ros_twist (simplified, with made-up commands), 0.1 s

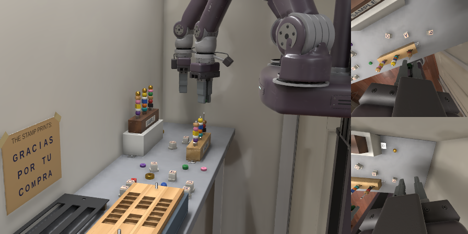R 430 -340 164, -1 0 -100, 21 -98 0, 26. L 327 -151 165, -1 0 -100, -61 -79 1, 14. Base. Camera 183 1201 424, 17 -96 -23, -98 -18 2

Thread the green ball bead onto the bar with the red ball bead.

right_twist: {linear: {x: 0.001, y: -0.001, z: -0.007}, angular: {x: 0.01, y: -0.03, z: 0.01}}
right_gripper: {position: 0.026}
left_twist: {linear: {x: 0.001, y: -0.004, z: -0.015}, angular: {x: 0.00, y: 0.00, z: 0.00}}
left_gripper: {position: 0.009}
cmd_vel: {linear: {x: 0.000, y: 0.000}, angular: {z: 0.00}}
